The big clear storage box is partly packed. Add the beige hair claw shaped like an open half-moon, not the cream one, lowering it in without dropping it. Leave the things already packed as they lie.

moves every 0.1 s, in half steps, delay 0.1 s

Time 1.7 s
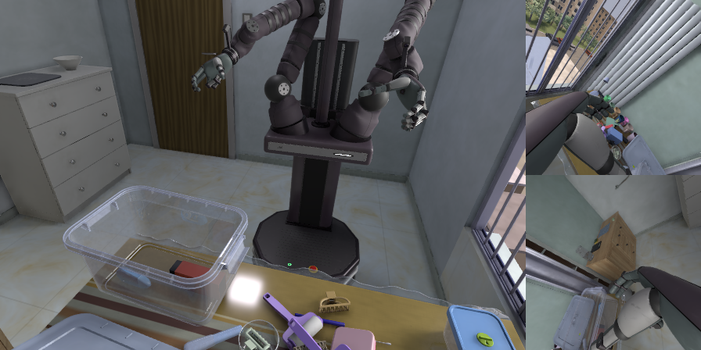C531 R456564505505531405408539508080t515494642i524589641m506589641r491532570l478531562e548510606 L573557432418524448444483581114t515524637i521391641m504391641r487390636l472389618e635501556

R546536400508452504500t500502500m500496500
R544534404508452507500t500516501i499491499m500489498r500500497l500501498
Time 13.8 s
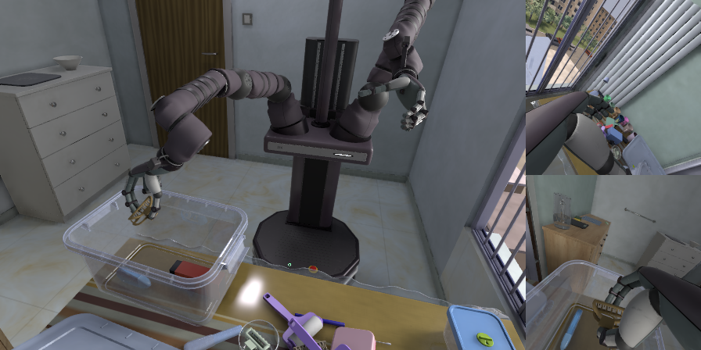C531 R424622407483596479410494544036t515512640i524563640m506564641r490537558l477535552e478563497 L573557432418524448444483581114t515524637i521391641m504391641r487390636l472389618e635501556

R501552502t500506500i499498500m500497499r500499500l500500501
R502582503t500505500i499499500r500499502l500499502
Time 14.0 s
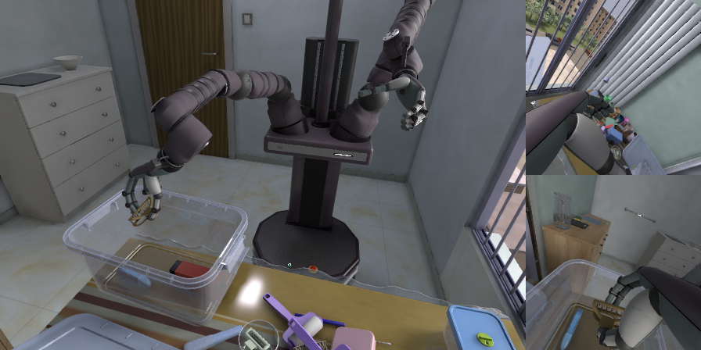C531 R424624407483596479410494544036t515512640i524563640m506564641r490537558l477535552e478563497 L573557432418524448444483581114t515524637i521391641m504391641r487390636l472389618e635501556

R500594503t500504500m500498499r501498503l500499503
R502598503r501498503
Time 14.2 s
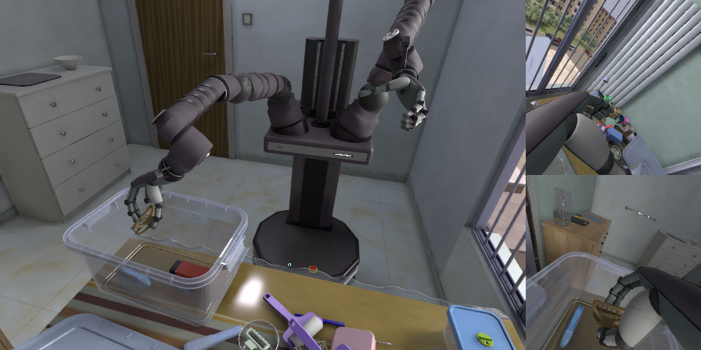C531 R424631407483596479410494544037t515512640i523564641m506564641r490536559l477535553e478566497 L573557432418525448444483581114t515524637i521391641m504391641r487390636l472389618e635501556

R501596502r500499503l500499502
R501590502l500499502
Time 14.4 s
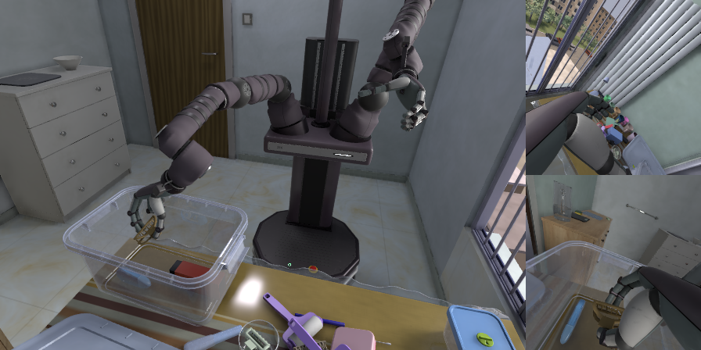C531 R424640407483596479410494543037t515512640i523564641m506565641r491534561l477534555e477569496 L573557432418525448444483581114t515524637i521391641m504391641r487390636l472389618e635501556

R500582503r500500502
R502574503
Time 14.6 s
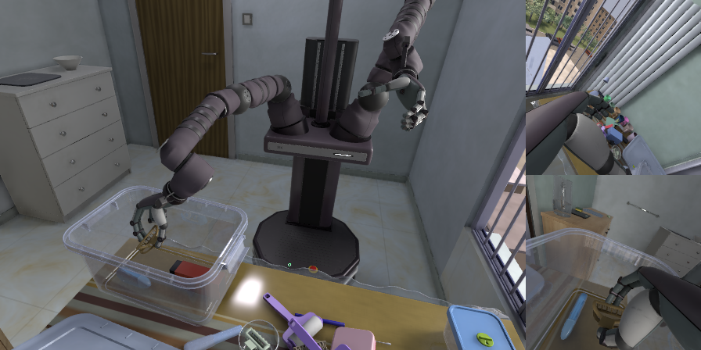C531 R424648407483596479410494544037t515512640i523564641m506565641r491534562l477533556e477574495 L573557432418525448444483581114t515524637i521391641m504391641r487390636l472389618e635501556

R501566502i500499500r500499501l500500501
R502560503t500503500r500499501
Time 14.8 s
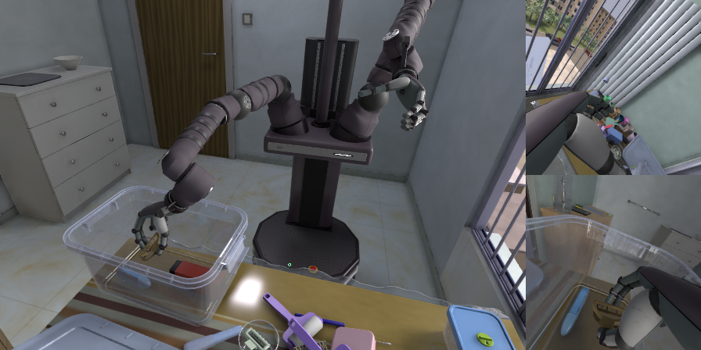C531 R424655407483596479410494544037t515512640i523564641m506565641r491534563l477533557e478579494 L573557432418525448444483581114t515524637i521391641m504391641r487390636l472389618e635501556

R500554503
R500546503r500500501l500499501
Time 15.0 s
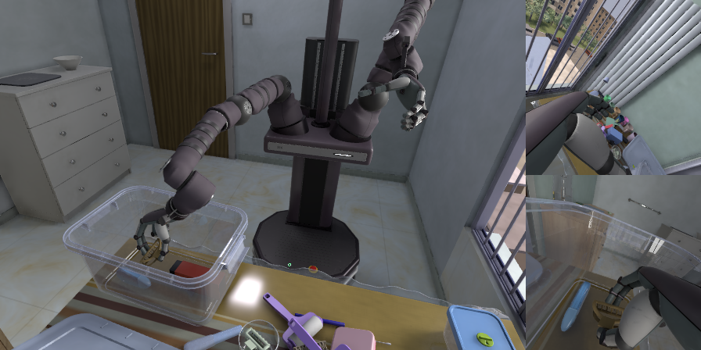C531 R424660407483596479410494544037t515512640i523564641m506565641r491533564l477533557e478583494 L573557432418525448444483581114t515524637i521391641m504391641r487390636l472389618e635501556

R500538503
R501530502r500500501
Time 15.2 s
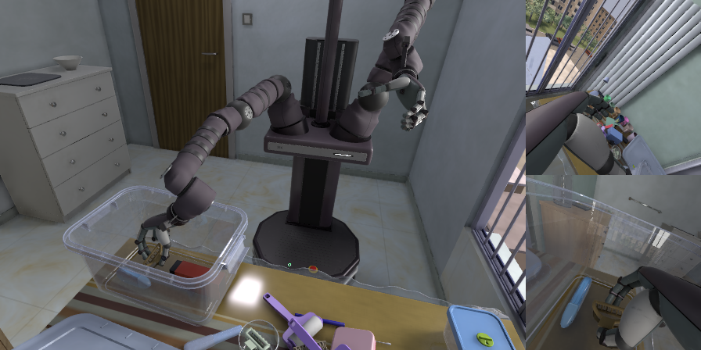C531 R424664407483596479410494544037t515512640i523564641m506565640r491533564l477533558e479587494 L573557432418525448444483581114t515524637i521391641m504391641r487390636l472389618e635501556

R502522503
R502512503m500499500
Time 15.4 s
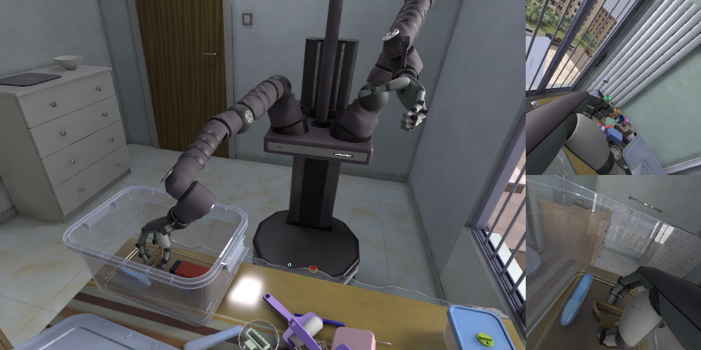C531 R424667407483596478410494544037t515512640i523564641m506564640r491533565l477532558e480591493 L573557432418525448444483581114t515524637i521391641m504391641r487390636l472389618e635501556

hold
R501502502
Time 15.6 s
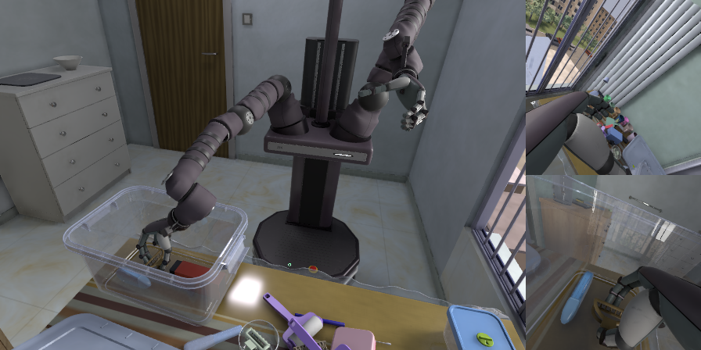C531 R424668407483596478410494544037t515512640i524564641m506565641r491533565l477532558e480592493 L573557432418524448444483581114t515524637i521391641m504391641r487390636l472389618e635501556

hold
hold
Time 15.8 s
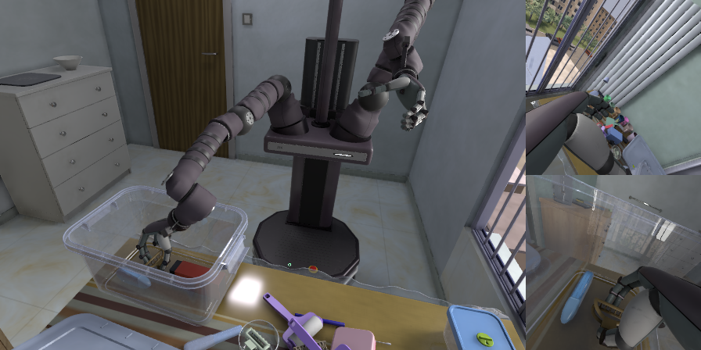C531 R424668407483596478410494544038t515512640i524564641m506565641r491533565l477532558e480592493 L573557432418524448444483581114t515524637i521391641m504391641r487390636l472389618e635501556

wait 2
Rt500501500i500499500m500499500
Rt500499500i500501500m500501500
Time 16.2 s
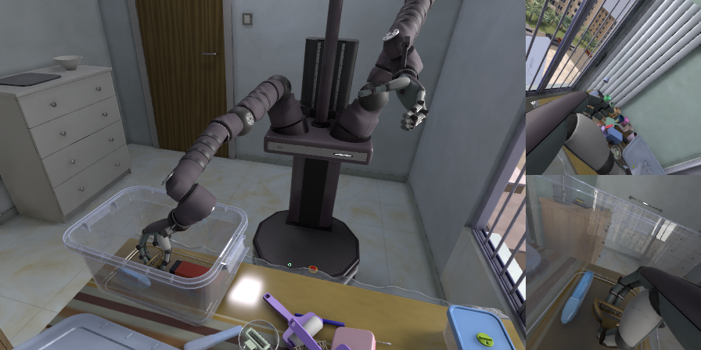C531 R424668407483596478410494544038t515512640i524564641m506565641r491533565l477532558e480593493 L573557432418524448444483581114t515524637i521391641m504391641r487390636l472389618e635501556

Rt500496500i500503500m500503500
Rt500494500i500506500m500506500
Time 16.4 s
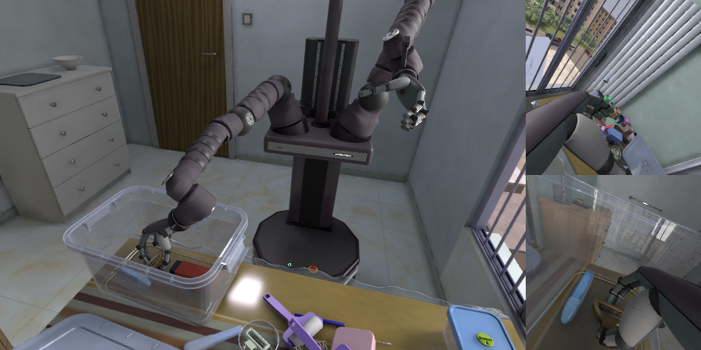C531 R424668407483596478410494544038t515511640i524564641m506565641r491533565l477532558e480593493 L573557432418524448444483581114t515524637i521391641m504391641r487390636l472389618e635501556

Rt500483499i500521499m500519499r500499502l500500502
Rt500488500i500518500r500499504l500499503
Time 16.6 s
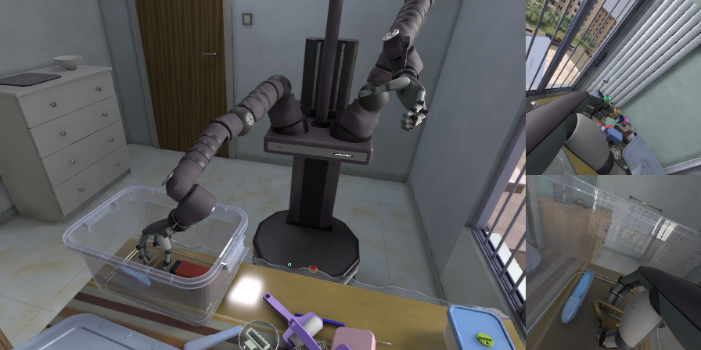C531 R424669407483596478410494543044t515508640i524567641m506568641r491533565l477532558e480593493 L573557432418525448444483581114t515524637i521391641m504391641r487390636l472389618e635501556

Rt500495500i500512500l500499503
Rt500502500i500502500m500503500r500500503l500500502
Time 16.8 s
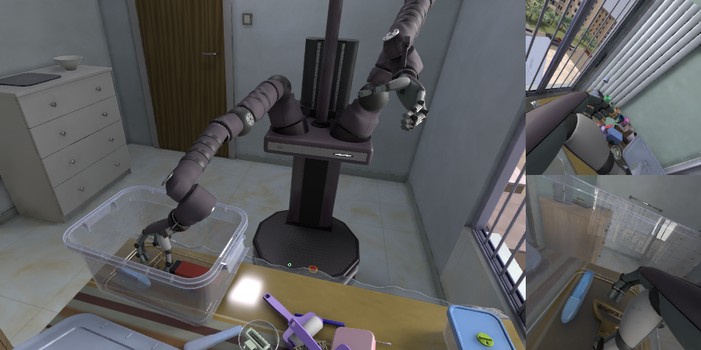C531 R424669407483596479410494543070t515497640i524582641m506582640r491532567l477532560e480593493 L573557432418525448444483581114t515524637i521391641m504391641r487390636l472389618e635501556

hold
R502494503l501500501
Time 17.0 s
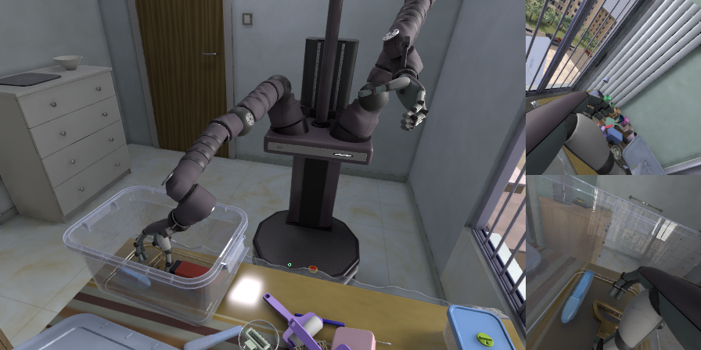C531 R424669407483596479410494543071t515498640i524585641m506585640r491532569l477531561e480593493 L573557432418525448444483581114t515524637i521391641m504391641r487390636l472389618e635501556

R502484503
R504468502
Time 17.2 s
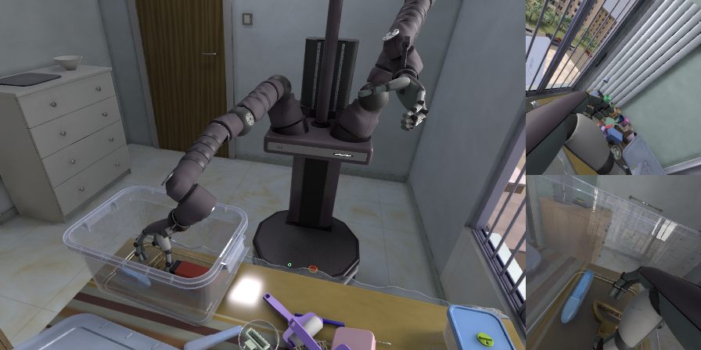C531 R424669407483596479410494544070t515499640i524584641m506585640r491532570l477532562e480593493 L573557432418525448444483581114t515524637i521391641m504391641r487390636l472389618e635501556

R504444499
R506422501
